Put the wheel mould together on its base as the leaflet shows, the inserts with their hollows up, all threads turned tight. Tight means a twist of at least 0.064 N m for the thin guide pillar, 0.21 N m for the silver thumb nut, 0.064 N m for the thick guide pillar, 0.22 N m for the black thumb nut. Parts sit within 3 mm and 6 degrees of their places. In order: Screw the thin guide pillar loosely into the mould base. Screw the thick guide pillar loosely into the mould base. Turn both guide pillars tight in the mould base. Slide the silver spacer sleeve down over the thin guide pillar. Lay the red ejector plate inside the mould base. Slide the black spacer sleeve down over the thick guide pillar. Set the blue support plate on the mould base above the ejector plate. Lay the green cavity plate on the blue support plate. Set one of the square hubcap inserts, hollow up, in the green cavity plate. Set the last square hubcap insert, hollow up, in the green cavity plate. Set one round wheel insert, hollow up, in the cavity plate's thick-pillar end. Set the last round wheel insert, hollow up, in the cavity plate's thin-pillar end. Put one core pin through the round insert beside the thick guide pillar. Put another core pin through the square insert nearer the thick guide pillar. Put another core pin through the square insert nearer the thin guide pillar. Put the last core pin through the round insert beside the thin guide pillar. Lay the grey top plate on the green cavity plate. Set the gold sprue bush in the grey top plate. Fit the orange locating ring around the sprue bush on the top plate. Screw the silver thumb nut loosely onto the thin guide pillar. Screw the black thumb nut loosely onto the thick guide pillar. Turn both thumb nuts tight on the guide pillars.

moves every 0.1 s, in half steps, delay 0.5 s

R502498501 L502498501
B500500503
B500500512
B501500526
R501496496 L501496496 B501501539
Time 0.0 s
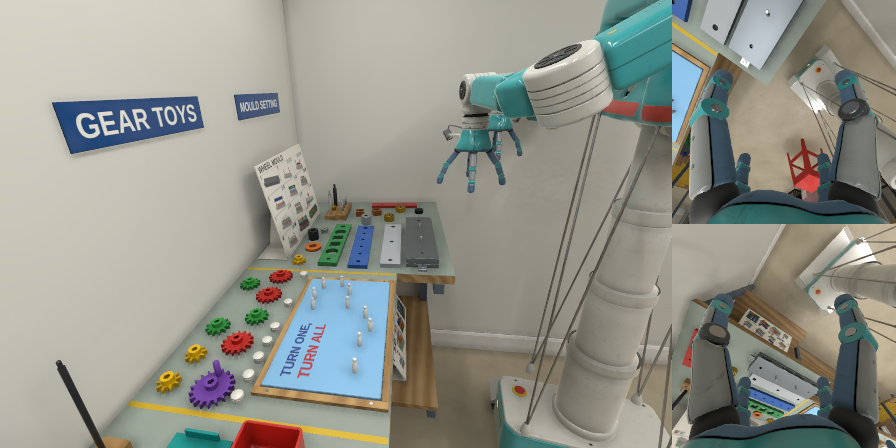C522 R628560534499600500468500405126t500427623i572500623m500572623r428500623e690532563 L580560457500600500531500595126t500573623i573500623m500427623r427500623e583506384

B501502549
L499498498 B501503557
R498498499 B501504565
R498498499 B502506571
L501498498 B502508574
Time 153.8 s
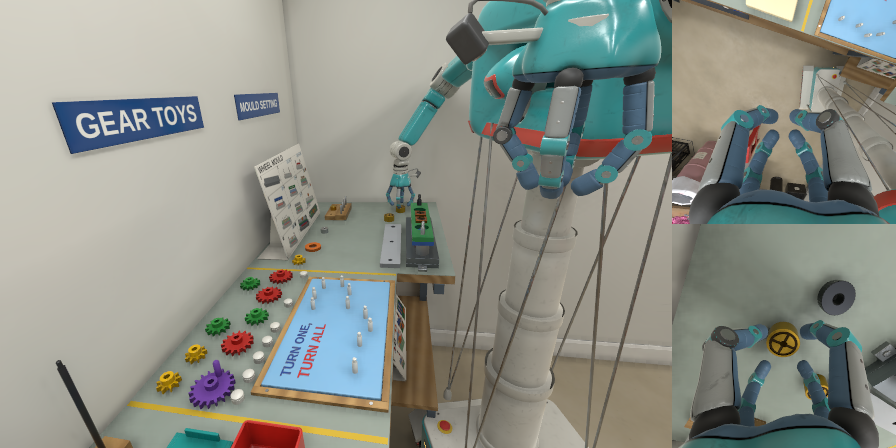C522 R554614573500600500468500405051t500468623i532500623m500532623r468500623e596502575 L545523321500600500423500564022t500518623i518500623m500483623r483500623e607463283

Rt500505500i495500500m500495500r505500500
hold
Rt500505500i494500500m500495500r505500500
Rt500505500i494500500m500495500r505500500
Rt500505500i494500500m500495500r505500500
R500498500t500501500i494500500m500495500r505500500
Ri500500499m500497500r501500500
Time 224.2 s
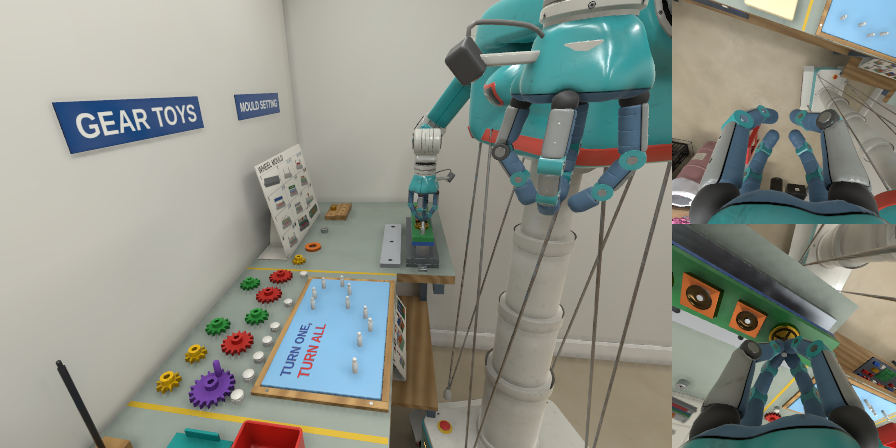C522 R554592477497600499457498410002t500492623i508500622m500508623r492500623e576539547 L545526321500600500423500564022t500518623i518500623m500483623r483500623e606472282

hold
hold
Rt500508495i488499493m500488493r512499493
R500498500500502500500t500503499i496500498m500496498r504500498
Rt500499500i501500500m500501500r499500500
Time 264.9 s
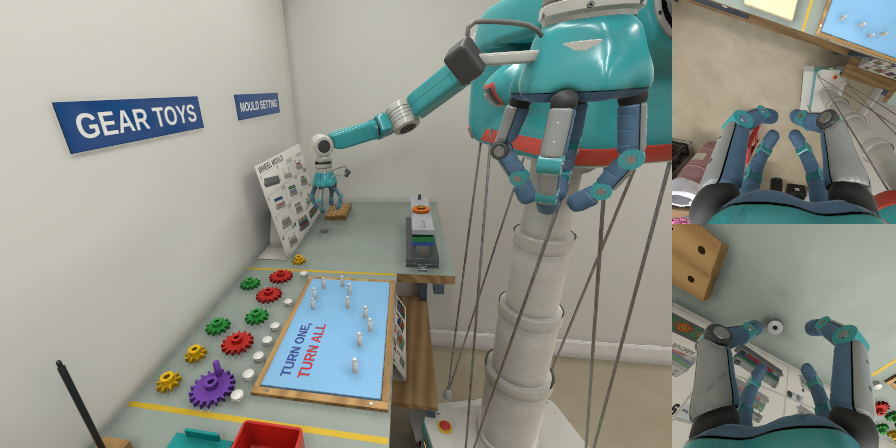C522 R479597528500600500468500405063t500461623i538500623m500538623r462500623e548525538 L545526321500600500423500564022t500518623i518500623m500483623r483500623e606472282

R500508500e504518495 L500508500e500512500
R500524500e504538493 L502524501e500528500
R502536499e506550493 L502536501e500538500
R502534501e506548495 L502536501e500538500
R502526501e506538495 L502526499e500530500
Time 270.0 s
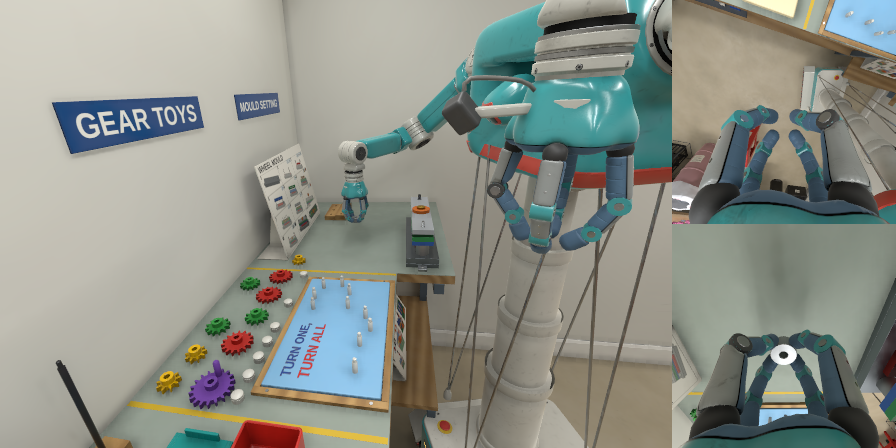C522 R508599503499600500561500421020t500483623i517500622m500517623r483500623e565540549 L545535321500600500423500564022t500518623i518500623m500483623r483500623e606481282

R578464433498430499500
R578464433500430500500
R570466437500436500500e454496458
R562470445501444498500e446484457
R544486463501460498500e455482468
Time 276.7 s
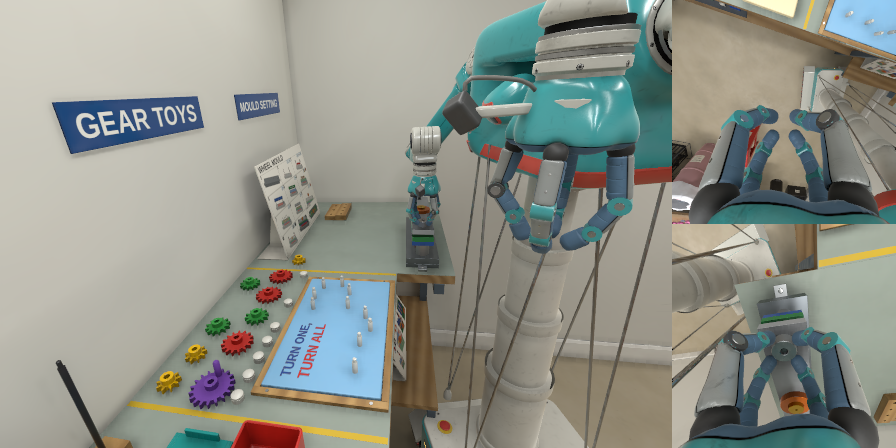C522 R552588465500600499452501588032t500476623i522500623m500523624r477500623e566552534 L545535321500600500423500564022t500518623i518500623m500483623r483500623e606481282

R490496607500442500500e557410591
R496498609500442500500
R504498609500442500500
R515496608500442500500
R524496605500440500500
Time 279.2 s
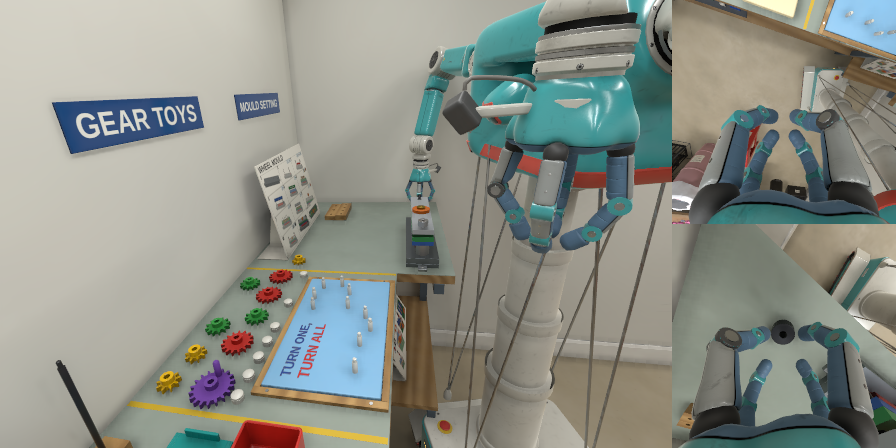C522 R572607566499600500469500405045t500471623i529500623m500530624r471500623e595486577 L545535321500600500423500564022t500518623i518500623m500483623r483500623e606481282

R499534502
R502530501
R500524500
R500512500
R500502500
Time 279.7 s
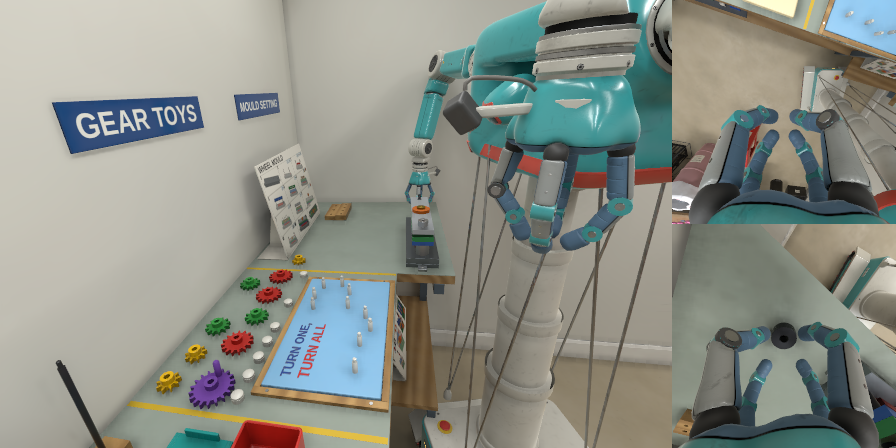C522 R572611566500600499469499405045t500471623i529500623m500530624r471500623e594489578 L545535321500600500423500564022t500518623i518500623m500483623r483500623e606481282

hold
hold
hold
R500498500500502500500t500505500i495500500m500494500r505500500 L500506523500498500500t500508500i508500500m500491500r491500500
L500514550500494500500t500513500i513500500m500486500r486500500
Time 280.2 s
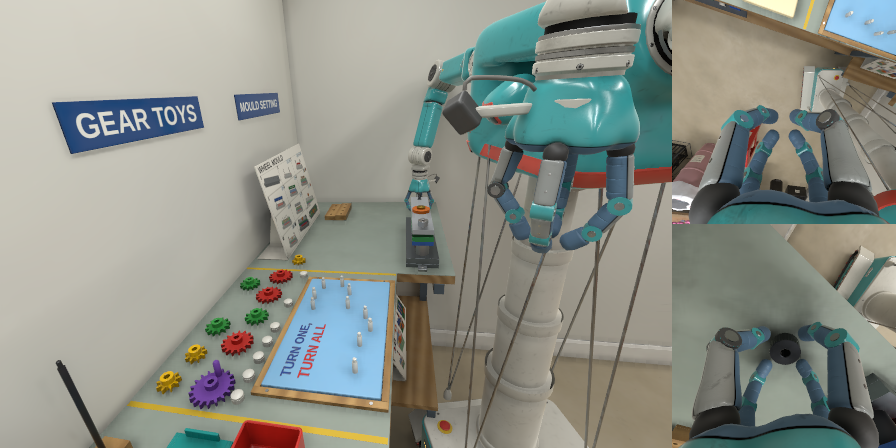C522 R572618566500600500469499405045t500471623i529500623m500530624r471500623e594496578 L545535321500600500423500564022t500518623i518500623m500483623r483500623e606481282

Rt500505500i495500500m500494500r505500500 L500522579500492500500t500512500i512500500
Rt500505500i495500500m500494500r505500500 L501528596500490500500
Rt500505500i495500500m500494500r505500500 L501530604500488500500
Rt500505500i495500500m500494499r505500500 L503532607500486500500
Rt500501500i495500500m500499499r505500500 L501532606500488500500e403556547
Rt500504498i494500498m500492497r506500498 L500532608502488501500e402538559
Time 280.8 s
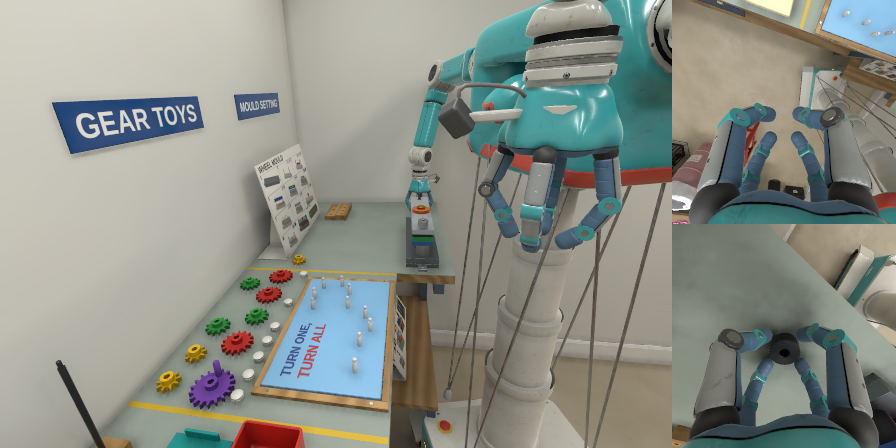C522 R572618566500600500468499405036t500475623i526500623m500525624r474500623e594496578 L545537328500600500421500561040t500527623i526500623m500474623r474500623e599490282

Rt500512494i484500492m500481491r516500492 L500530608502486501500e404524566
Rt500519490i474500485m500471484r526500485 L503530607500486500500e408524573
Rt500521488i472500482m500470481r528500482 L503530607500488500500e412518583
R502494501t500520489i473500483m500470482r527500483 L503532607502488501500e422520590
R500472500500498500500 L501530604502488501500e432514593
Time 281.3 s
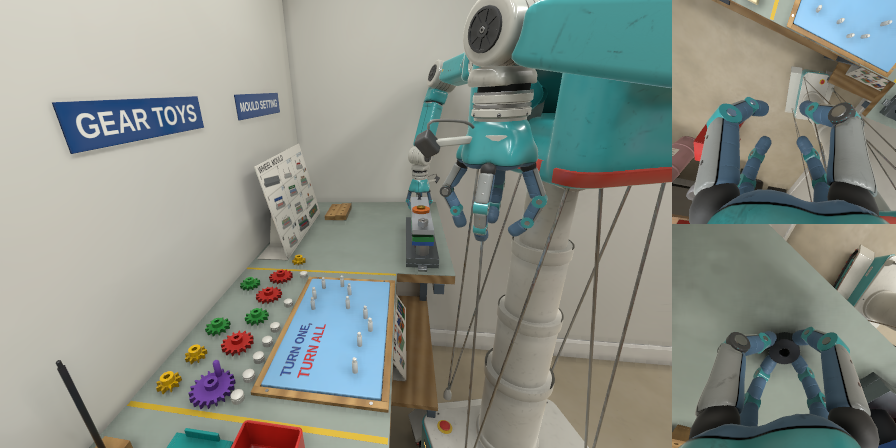C522 R572618566500600500468499405029t500479624i522500624m500522624r479500624e594496578 L545546354500600500416500554049t500531623i531500623m500469623r469500623e578505290

R500446500m500471482 L501530604502488501500e441516597
R499418498500494500500 L501530604500488500500e452526603
R498404493500484500500 L503532605500488500500e465534607
R489416480500468500500 L503532607502488501500e476532605
R479442465500454500500 L501530604502488501500
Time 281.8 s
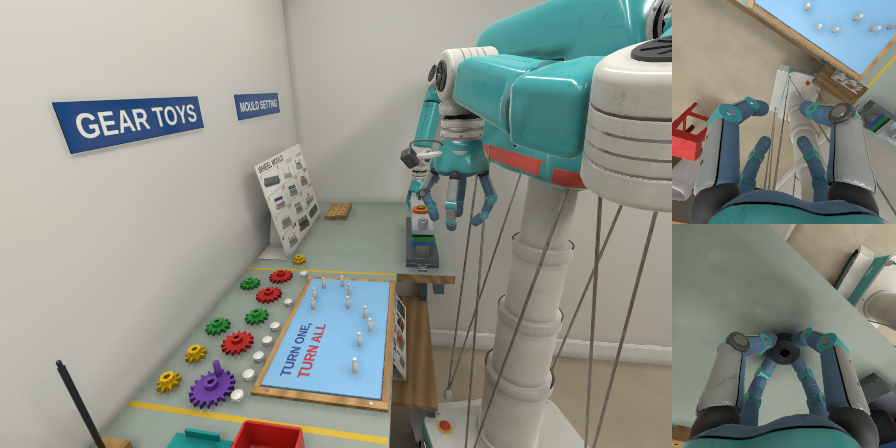C522 R572617566500600499469499405025t500481623i520500623m500520623r481500623e594494578 L546556386500600500410500543049t500531623i531500623m500469623r469500623e549512317

R471462450498440499500 L501530604502488501500
R463472441498430499500 L501530604500488500500
R461476435500426500500 L502530602500488500500
R461476433500426500500 L502528594502490501500
R459474432498428499500 L502520573501492502500
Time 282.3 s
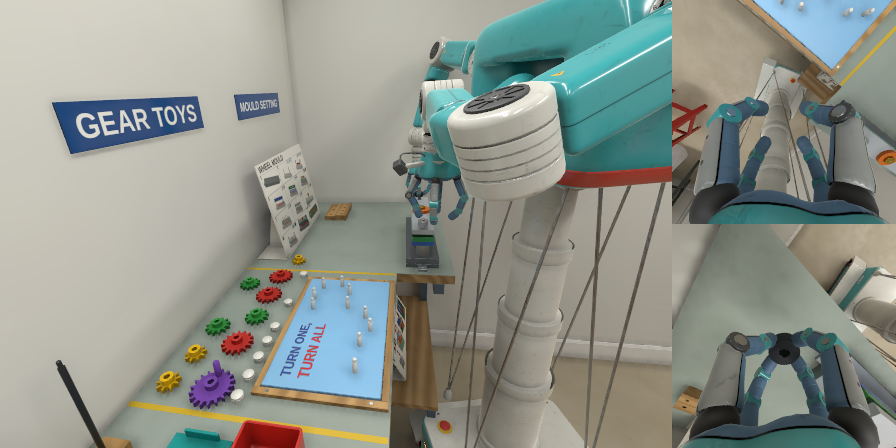C522 R570597563500600500486500401025t500481623i520500623m500520623r481500623e594476576 L546565415500600500405500532049t500531623i531500623m500469623r469500623e540519346

R459474432498428499500 L502512551501494502500
R459474432500426500500 L501506525
R459474432499426502500
R459474432499426502500
R459476432500426500500
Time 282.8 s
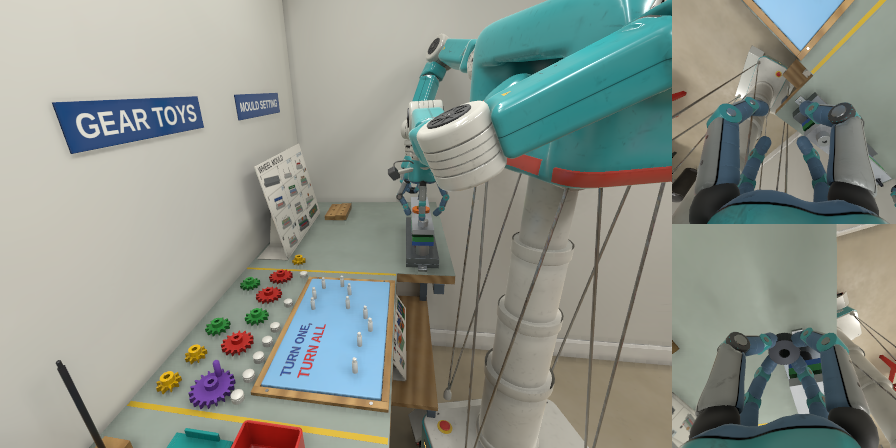C522 R560590547500600500549500413025t500481623i520500623m500520623r481500623e591479576 L546573442500600500402500522049t500531623i531500623m500469623r469500623e541523371

R459476434500428500500e446538486
R461474435498428499500e445534482 L500498500
R462474435500428500500e445536480
R465478440500434500500e446532478
R474482453498448499500
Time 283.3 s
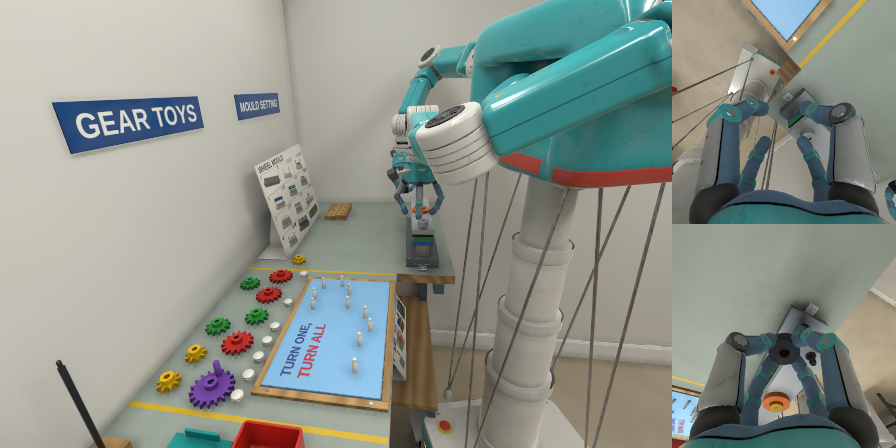C522 R549584530500600500591500458025t500481623i520500623m500520623r481500623e585487576 L546574446499600500402499520049t500531623i531500623m500469623r469500623e542523374

R482486470498466501500
R492492485499484502500
hold
R502498501500500500500
hold
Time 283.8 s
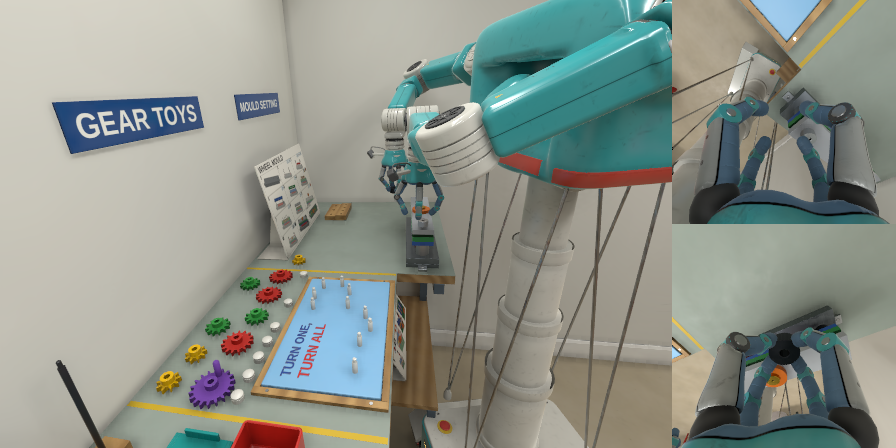C522 R538578511500600500596500528025t500481623i520500623m500520623r481500623e568497570 L546575446499600500402499520049t500531623i531500623m500469623r469500623e542524374

B500500499
B500500491
B500500475
B500500456
R506496502 L505496504 B500498444
B500497438
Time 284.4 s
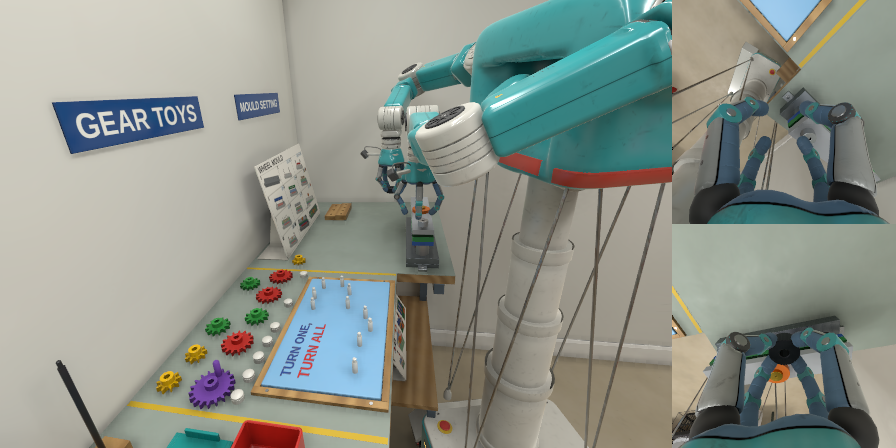C522 R536577508500600500592500539025t500481623i520500623m500520623r481500623e566498569 L546574446499600500402499520049t500531623i531500623m500469623r469500623e542524374

R499498502 B500495436
B501494440
B501492451
B500490469
R496498499 B499489486
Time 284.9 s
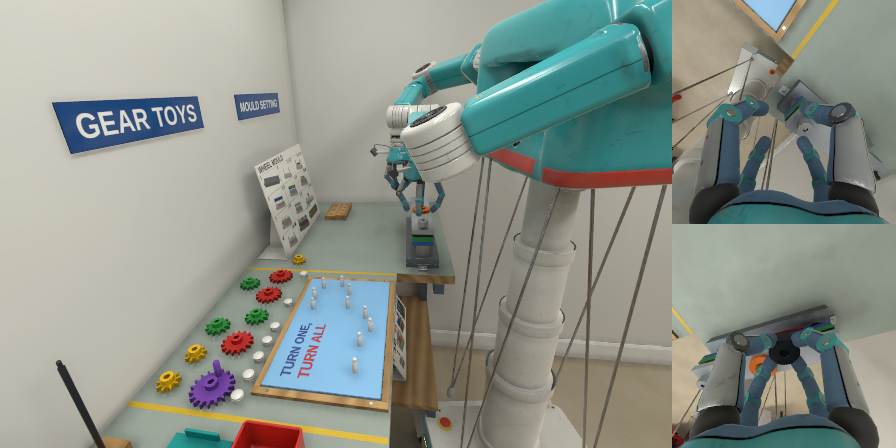C522 R548577517500600500597500526025t500481623i520500623m500520623r481500623e589498574 L549574454499600500406499533049t500531623i531500623m500469623r469500623e534523384

R497496497 L499498496
L503498497
hold
hold
hold
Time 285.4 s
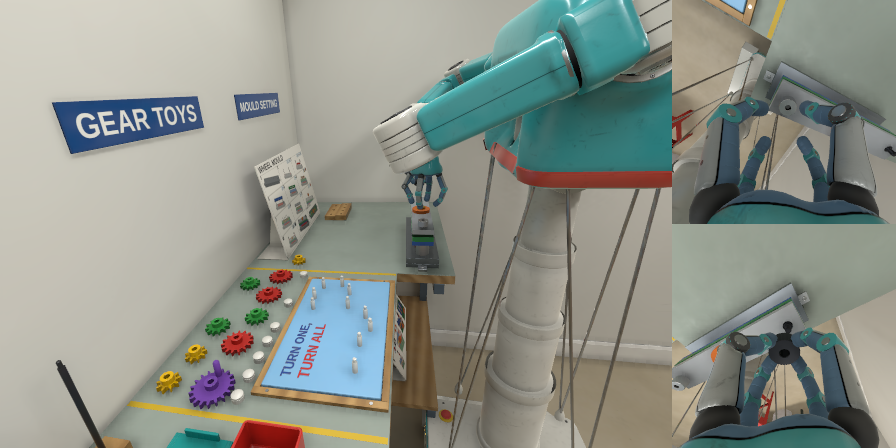C522 R562577525500600500600500509025t500481623i520500623m500520623r481500623e609498575 L553574464499600500412499548049t500531623i531500623m500469623r469500623e528523395

R503510503 L501512504 B500500500
R505522506 L502522507
R505524506 L504516507
R501518502 L501504502
R500512500500502500500
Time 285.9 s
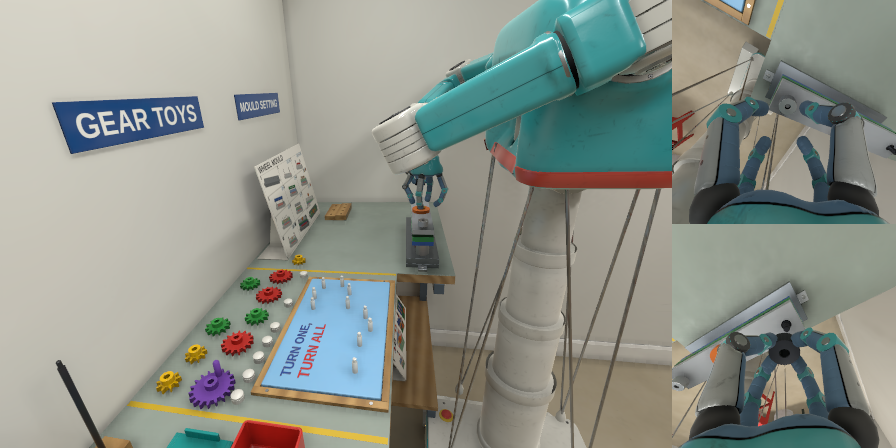C522 R563577525500600500600500509025t500481623i520500623m500520623r481500623e610498574 L553575463500600500413499549049t500531623i531500623m500469623r469500623e528524395

R501506498
R501504498500500500500
R500504500
L500498500
hold
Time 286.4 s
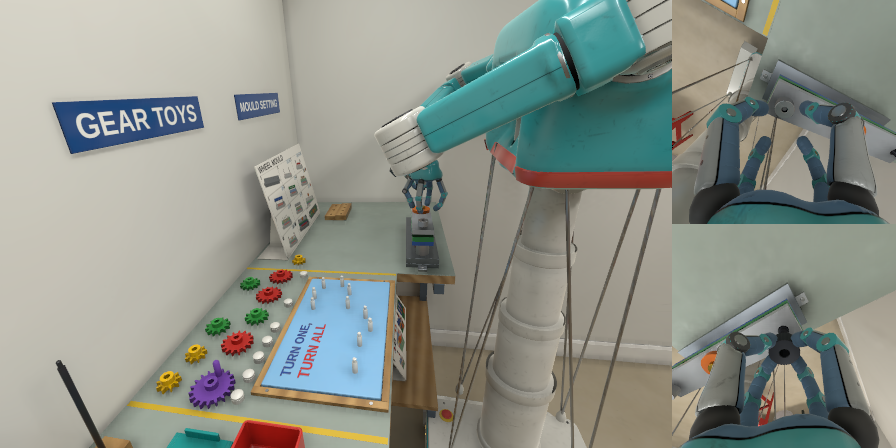C522 R563582526500600500600500509025t500481623i520500623m500520623r481500623e610501574 L554578465500600500413500549049t500531623i531500623m500469623r469500623e529525396

hold
hold
hold
hold
hold
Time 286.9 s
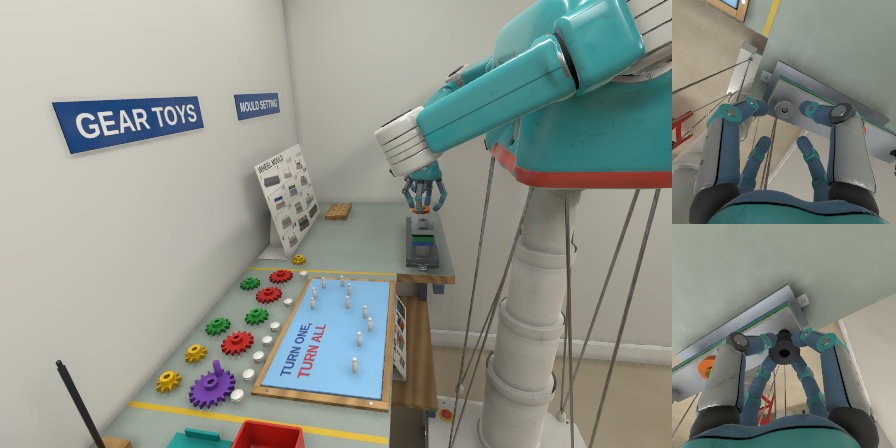C522 R563584526500600500600500508025t500481623i520500623m500520623r481500623e610502574 L553578465500600500413500549049t500531623i531500623m500469623r469500623e529525396

R502504499 L502512501499500498500t500495500i495500500m500504500r505500500
R502512499499500502500 L504528501
R502514501 L504536501m500504500
R502512501 L502534501t500495498i494500498m500506498r506500498
R502512499 L501530498t500499500i499500500m500501500r501500500
R502512499 L501524498m500500501
L502514501
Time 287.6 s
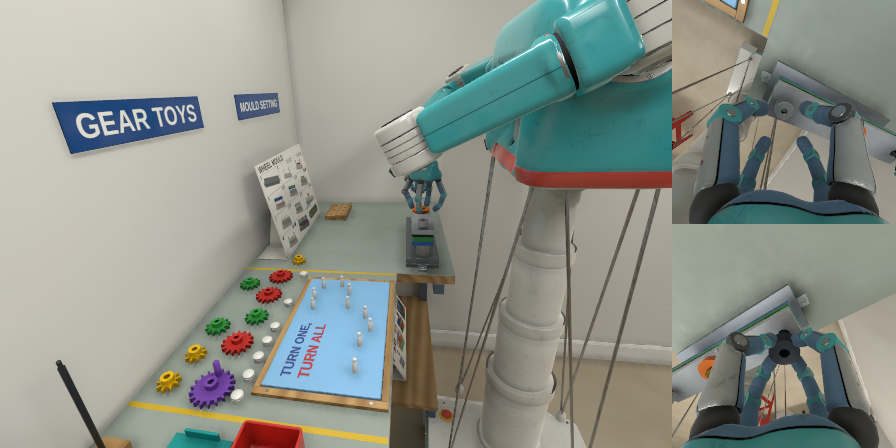C522 R563585526500600500600500508025t500481623i520500623m500520623r481500623e610503574 L554580465501600500413501549045t500529623i529500623m500471623r471500623e529526396

R502502499
hold
Rm500472483
hold
hold
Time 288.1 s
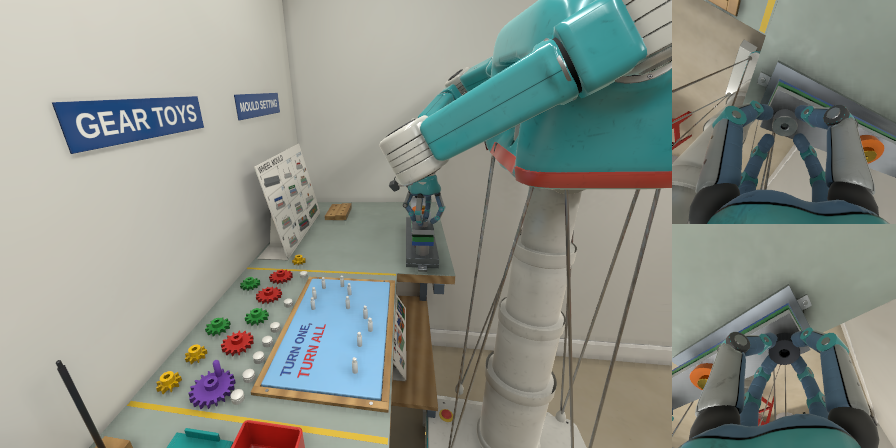C522 R563589526499600500600501508025t500481623i520500622m500520623r481500622e610505573 L554589465501600500413501549039t500526623i525500623m500474623r475500623e531529396

R502500499498546499500 Lt500495500i496500500m500505500r504500500
R502500499498594499500 L501496498500502500500
R502502499501614498500 Lt500495500i495500500m500505500r504500500
R501502498501616498500 L500498500500500500500t500495500i495500500m500506500r504500500
R502500499500618500500 Lt500495500i495500500m500505500r504500500
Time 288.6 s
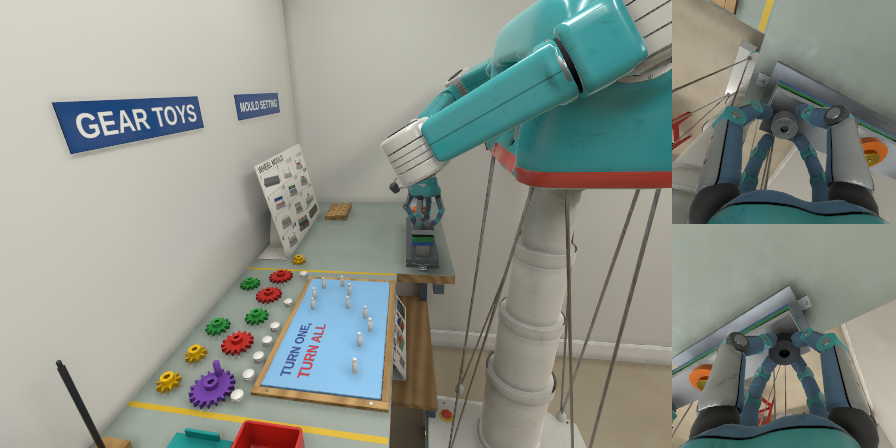C522 R563589526499600500600501508025t500481623i520500622m500520623r481500622e610505573 L554589465501600500413501549039t500526623i526500623m500474623r474500623e531529396

R502500499500618500500 L502498501t500495500i495500500m500506500r504500500
R501500498500616500500 Lt500500499i495500500m500501500r505500500
R502500499500616500500 L502498499500506500500t500495498i495500498m500507497r505500498
R502500499500616500500 L502498501500544500500t500487494i484500492m500518491r516500492
R501500498498616499500 L502498501500584500500t500480489i475500484m500526484r525500485
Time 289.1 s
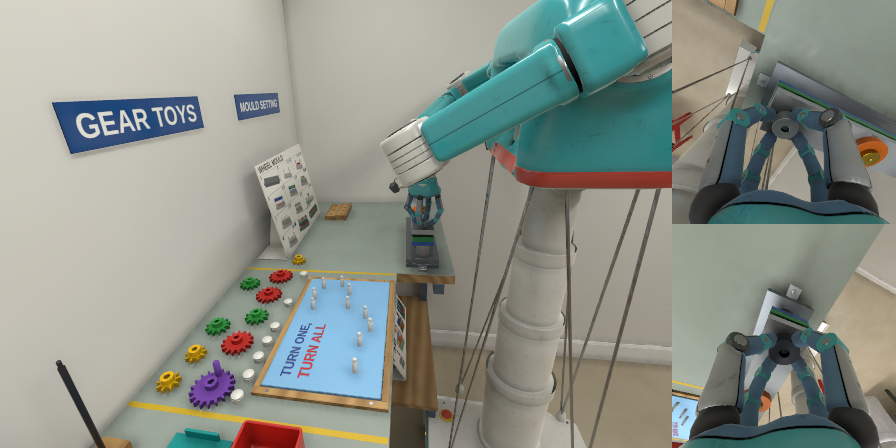C522 R563589526500600500571500430025t500481623i520500622m500520623r481500622e613509573 L554589465501600500413501549026t500519623i520500623m500480623r479500623e531529396

R501500498498616499500 L502498501502604499500t500479488i473500482m500528482r527500483
R501500496500616500500 L502496501502608499500
R501500496500616500500 L502496501502608501500
R501500496500616500500 L502496501500608500500e493478509
R501500498500616500500 L502496501500608500500
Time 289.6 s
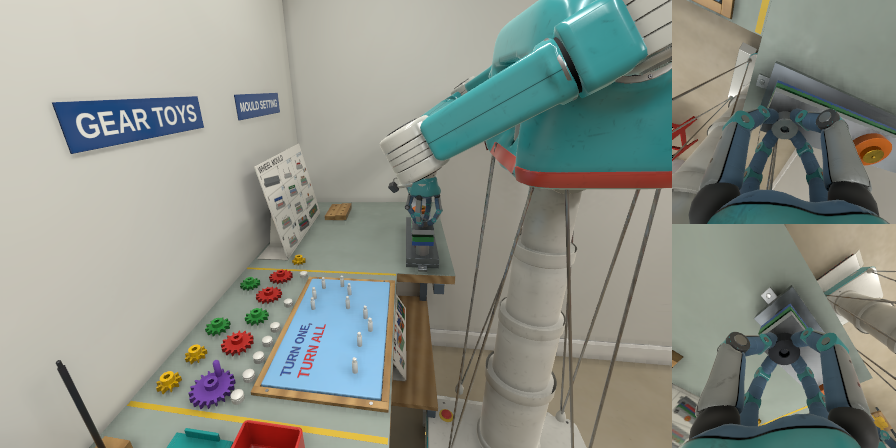C522 R563589527499600500483500401025t500481623i520500622m500520623r481500622e615513572 L554589465501600500420501560022t500518623i517500623m500483623r482500623e531528396

R501500498498616499500 L502496501502608501500
R501500498498616499500 L502494499502610501500
R501500496500614500500 L502494499502608501500
R501500496500614500500 L502496501500608500500
R501500498500616500500 L502494501500608500500
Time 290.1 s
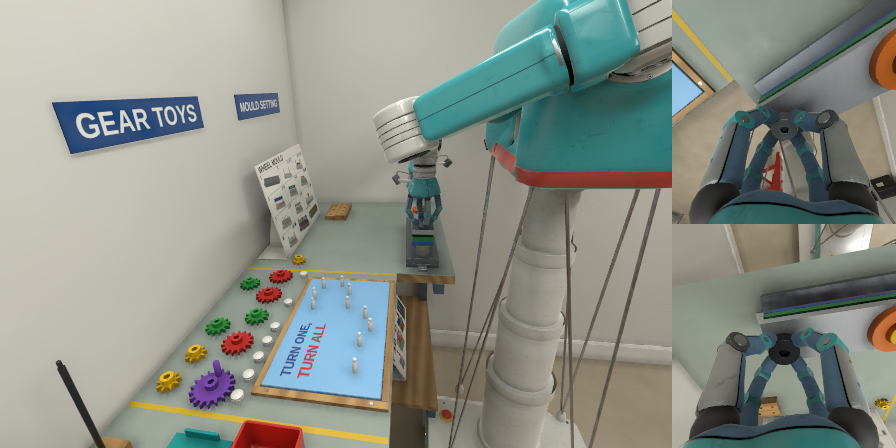C522 R563589527499600500403499477025t500481623i520500622m500520623r481500622e620522570 L554589465501600499516500599020t500517623i516500622m500483623r483500622e527519399

R499500498500616500500 L502494501500608500500
R499500498500616500500 L502494499502608501500
R499500498500618500500 L502494501502608501500
R499498498500616500500 L500494500500608500500e499488504
R499498498500616500500 L500494500500610500500
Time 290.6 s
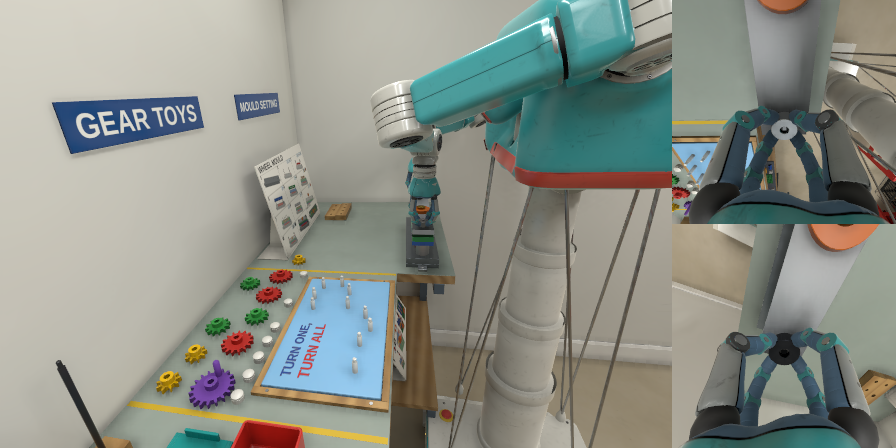C522 R563589527499600500425500566025t500481623i519500622m500520623r481500623e624529566 L554589465501600500588499548020t500517623i516500622m500483623r483500622e526514401

R499498498500608500500 L500494500502608501500
R501498498500568500500 L500494500502608501500
L500494500500600500500
R501498498500504500500 L500494500500562500500
L500494500500524500500
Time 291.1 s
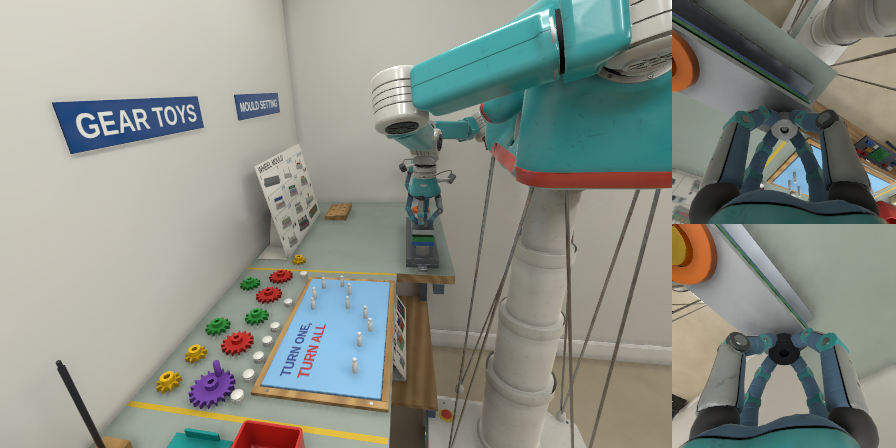C522 R563589527500600500532500595025t500481623i519500622m500520623r481500623e629543556 L554590465501600500582499443020t500517623i516500622m500483623r483500622e526508404

hold
hold
hold
hold
R501500498499502502500t500510496i485500494m500485494r515500493 Lt500489495i486501493m500515493r514501493
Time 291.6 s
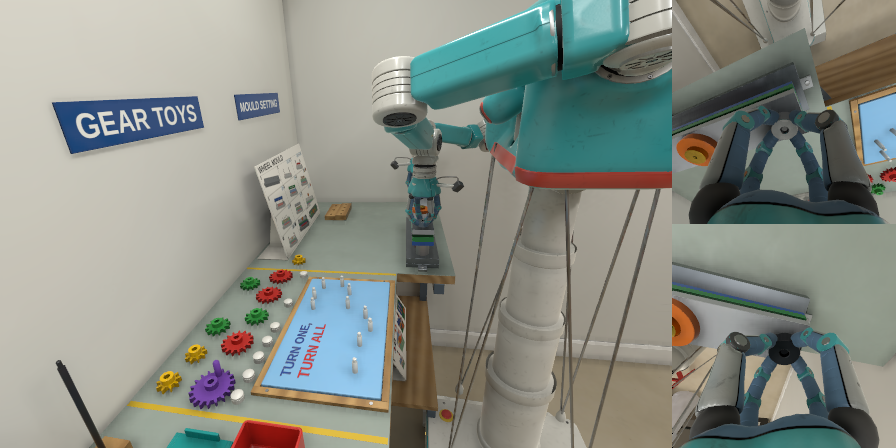C522 R563589527500600500567500574025t500481623i520500622m500520623r481500623e630547553 L554590465501600500518500402020t500517623i516500622m500483623r483500622e526505405

Rt500499500i499500500m500499500r501500500 L500494500500502500500t500499500i499500500m500501500r501500500
Rt500498500i501500500m500501500r499500500 Lt500501500i501500500m500499500r499500500
R502500499498492499500t500497500i502500500m500502500r498500500 L500496500500492500500t500502500i502500500m500498500r498500500
R502500499498450499500t500497499i503500499m500503499r497500499 L501496498500452500500t500503499i503500499m500497499r497500499
R502500501500408500500t500494500i506500500m500507500r493500500e486456540 L502498499500412500500t500506499i506500499m500493499r494500499
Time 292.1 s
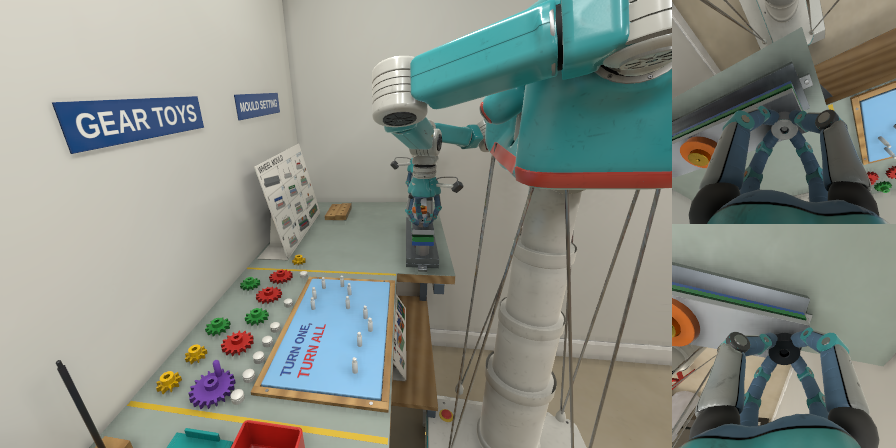C522 R563589527500600500567500574025t500481623i520500622m500520623r481500623e630547553 L554590465501600500517499402020t500517623i516500623m500483623r483500622e526505405

R500498500502388501500t500494500i507500499m500506499 L502498499500394500500i506500500r495500500
R500496500499384502500i505500500m500504500 L502498499498392499500
R500496500499382502500i502500500 L501498498498390499500r498500501
R502496501500382500500 L500500500500390500500e501524490
R502498501500384500500r499500500 L500498500500390500500
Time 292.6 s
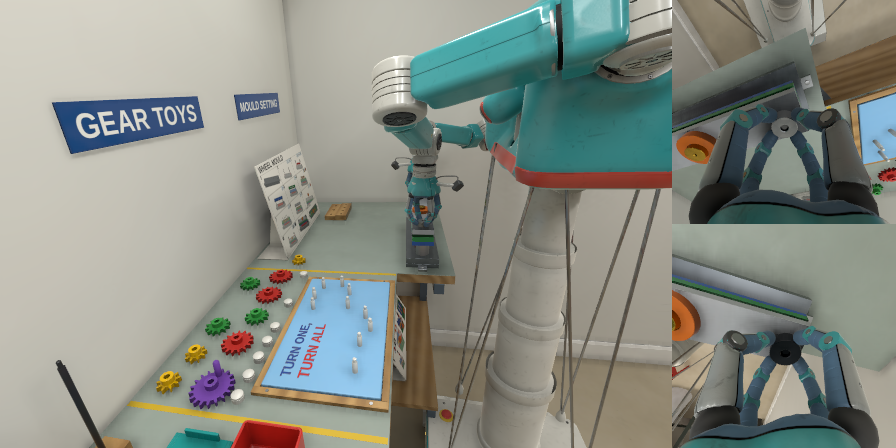C522 R563589526499600499547501588033t500477622i524500623m500524623r478500623e629542557 L554589465501600500540500408028t500521623i520500623m500480623r479500623e526506404

R500498500500382500500 L501498498500388500500
R502498501500384500500 L502498499500390500500
R502496501500384500500 L502498499498390499500
R502496501500382500500 L502498499498390499500
R500498500498382501500 L500498500500390500500
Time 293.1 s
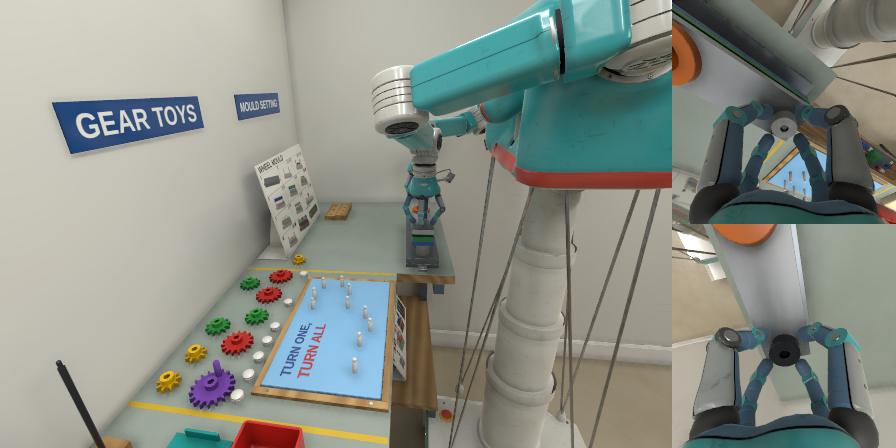C522 R563589526499600500444500583043t500472623i529500623m500529623r472500623e624530566 L554589465501600500599499485038t500526623i525500623m500475623r475500623e526511402

R500498500498384501500 L502498501500390500500
R500498500500384500500 L502498499500390500500e507528490
R501498498500384500500 L502498499498392499500
R502496501499382502500 L500498500498390499500
R502496501499384502500 L500498500498390499500
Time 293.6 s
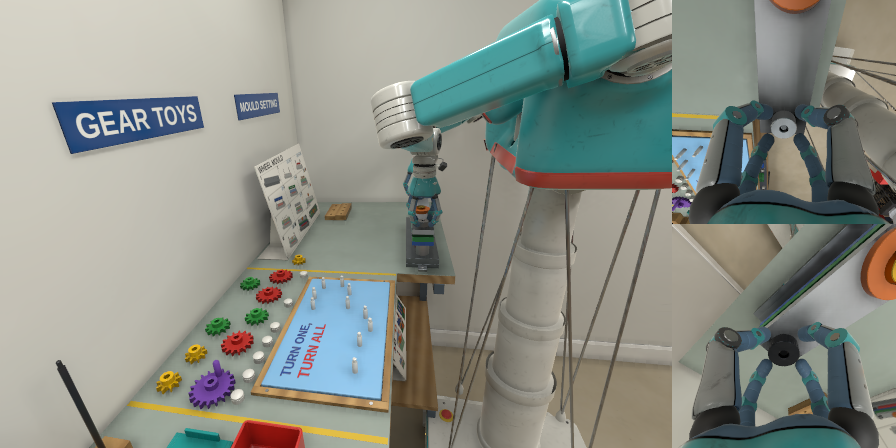C522 R563589526499600500401499489043t500472623i529500623m500529623r471500623e620521570 L554589465501600500564500577038t500526623i525500623m500474623r475500623e527516400

R502498499500382500500 L502498499499390502500
R501498498500384500500 L502498499499392502500e515536490
R500498500499384502500 L502498499500398500500
R502498501499382502500 L502498501500434500500
R502496499499390502500 L502498501500476500500
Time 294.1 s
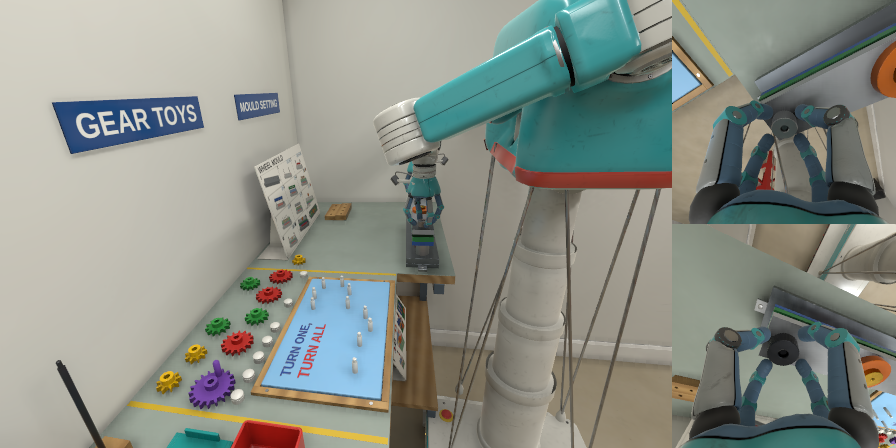C522 R563589527499600499464499407043t500472623i529500623m500529623r471500623e616514572 L554589465502600500467501594038t500526623i525500623m500474623r475500623e529523397

R501496498500430500500
R500498500
R502498501500496500500
hold
Rt500503500i497500500m500496500r504500500 Lt500496500i496500500m500503500r504500500
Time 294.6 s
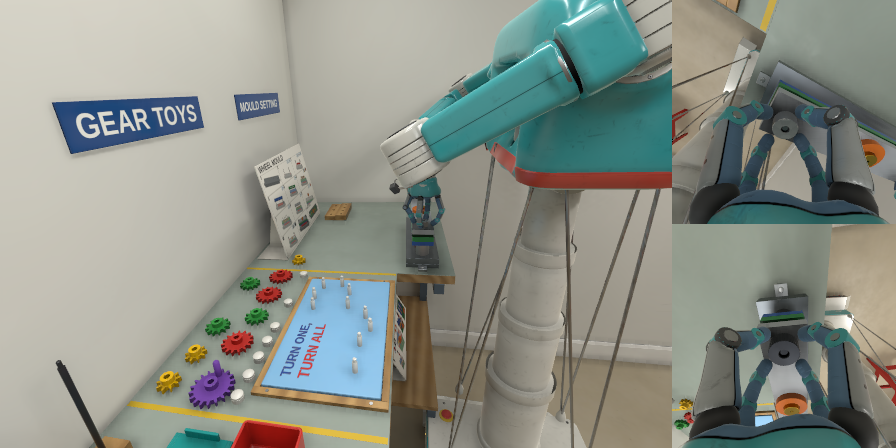C522 R563589526499600499566500425043t500472623i529500623m500529623r471500623e612509573 L554589465501600500410501543038t500526623i525500623m500474623r475500623e532530396

R500498500500502500500t500504500i496500500m500495500r505500500 L500498500500502500500i495500500m500504500r505500500
R500496500t500504500m500495500r505500500 Lt500495500i495500500r505500500
R500496500t500504500i496500500m500495500r505500500 Lt500495500i495500500m500504500r506500500
Rt500504500i496500500m500495500r505500500 Lt500495500i495500500m500504500r505500500
Rt500504500i496500500m500495500r505500500 L502498499t500495500i495500500m500504501r506500500
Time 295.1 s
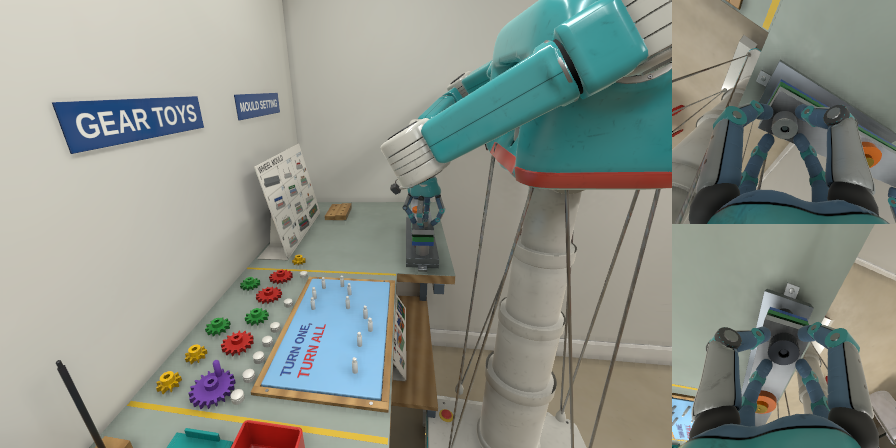C522 R563589526499600499580500440043t500472623i529500623m500529623r471500623e612508573 L554589465501600500409501542038t500525623i525500623m500475623r475500623e531530395

Rt500504501i496500501m500495500r505500500 Lt500501500i495500500m500504500r501500499
Rt500499501i496500501m500500499r501500500 Li500500499m500505500
R502498501500508500500t500503499i496500499m500493498r506500498 L502498499500506500500t500498499i497500499m500501500r504500499
R502498501500546500500t500511494i485500492m500482491r517500491 L502498501500544500500t500489496i487500494m500511495r515500494
R500498500500590500500t500516492i480500488m500477488r522500488 L500498500500584500500t500482491i476500487m500520488r525500487
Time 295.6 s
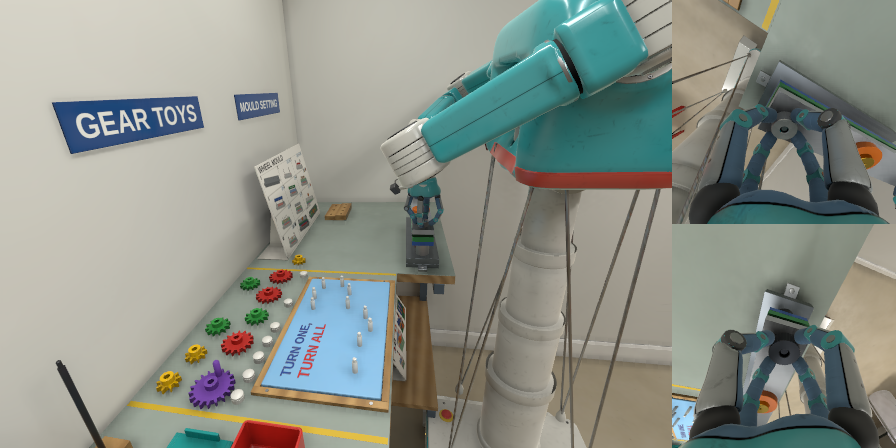C522 R563589526500600499579500439031t500478623i524500623m500522623r478500623e612508573 L554589465501600500410501543026t500519623i519500623m500480623r481500624e531530395

R500498500502612501500t500514493i481500490 L500498500500604500500t500478488i470500481m500527482r530500481
R500496500502614499500m500479489 L502498501502606501500
R501496498501616498500 L502496501502608501500
R500498500500616500500 L502496501502610501500
R502496499500616500500 L502496501502608501500
